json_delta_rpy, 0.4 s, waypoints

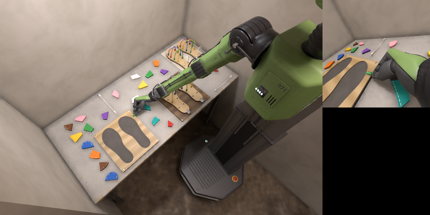R 405 -455 18, 67 36 -65, 44 -90 -5, 0, tips 15 40 125, 16 52 126, 6 44 68, -10 40 60. Base. Camera 586 113 1105, -27 -41 -87, -85 53 1

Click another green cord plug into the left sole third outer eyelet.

{"arm": {"position": {"x": 0.4, "y": 0.9, "z": 0.0}, "rotation": {"roll": 0.0, "pitch": -0.1, "yaw": 0.1}, "thumb": {"thumb_x": 1.0, "thumb_y": 13.1, "thumb_z": -4.1}, "index": {"index_x": 1.9, "index_y": -12.1, "index_z": -3.8}, "middle": {"middle_x": 0.0, "middle_y": 0.1, "middle_z": -4.9}, "ring": {"ring_x": 0.0, "ring_y": 1.0, "ring_z": -2.9}}}
